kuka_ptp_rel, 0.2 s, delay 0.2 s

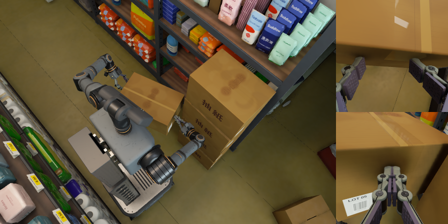R joints 8 -7 57 72 -78 60, 429 70 691, 4 97 -24, 99 -1 11, 0. L joints -13 56 56 105 -83 -101, 303 484 688, 8 -66 -75, -85 -44 30, 84. Torso joints 677. Camera -51 -390 2277, 27 31 -91, 77 -63 1

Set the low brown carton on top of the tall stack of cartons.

R: PTP_REL {A1 -0.06, A2 -0.06, A3 0.10, A4 -0.07, A5 0.01, A6 0.04}
L: PTP_REL {A1 -0.13, A2 0.02, A3 0.17, A4 0.07, A5 0.10, A6 0.06}
L: GRIP(79.4)
SET_torso({t1 17.8})
